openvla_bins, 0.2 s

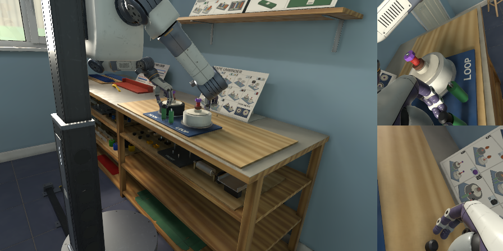R 104 -77 1342, -6 94 33, 8 -32 94, 30, tips 15 24 124, 23 69 125, 6 70 126, -10 40 66, -21 39 60. L -125 -105 1191, -1 96 28, -94 -10 32, 16, tips 19 -32 124, 20 -65 126, 8 -60 125, -10 -43 56, -22 -42 51. Base. Camera 1208, 5 -94 -33

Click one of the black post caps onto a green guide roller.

128 135 130 128 128 128 81 128 128 128 128 128 128 128 128 128 128 128 128 128 128 128 130 112 125 126 126 129 80 126 132 128 129 128 128 128 124 128 128 130 131 128 129 132 128 128 128
